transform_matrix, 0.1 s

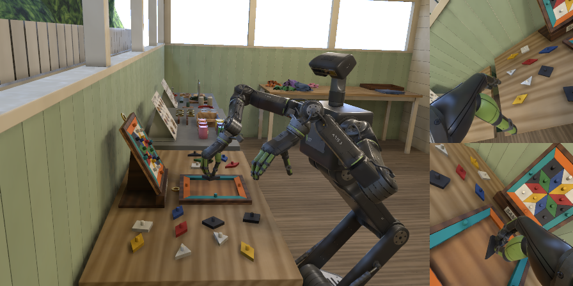R 525 -104 86, 1 2 -100, 98 20 1, 6, tips 15 36 124, 24 57 125, 6 56 125, -10 42 56, -22 42 51. L 453 379 259, 0 0 -100, -100 0 0, 96, tips 15 12 123, 21 -106 124, 4 -106 125, -13 -107 122, -28 -104 102. Base. Camera 915 1416 666, -25 -93 -27, -97 25 3
right matrix: -0.198 0.980 0.010 0.525 0.980 0.198 0.016 -0.104 0.014 0.013 -1.000 0.086; gripper: 0.006; thumb: 0.015 0.036 0.124; index: 0.024 0.057 0.125; middle: 0.006 0.056 0.125; ring: -0.010 0.042 0.056; little: -0.022 0.042 0.051
left matrix: 0.000 -1.000 -0.001 0.453 -1.000 0.000 -0.003 0.379 0.003 0.001 -1.000 0.259; gripper: 0.096; thumb: 0.015 0.012 0.123; index: 0.021 -0.106 0.124; middle: 0.004 -0.106 0.125; ring: -0.013 -0.107 0.122; little: -0.028 -0.104 0.102
base: 0.000 0.000 0.000

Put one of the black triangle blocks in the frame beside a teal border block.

right matrix: -0.266 0.964 0.002 0.509 0.964 0.266 0.011 -0.153 0.010 0.004 -1.000 0.085; gripper: 0.000; thumb: 0.015 0.046 0.121; index: 0.023 0.052 0.123; middle: 0.006 0.051 0.123; ring: -0.011 0.043 0.056; little: -0.021 0.041 0.051
left matrix: 0.000 -1.000 -0.003 0.453 -1.000 0.000 -0.002 0.379 0.002 0.003 -1.000 0.259
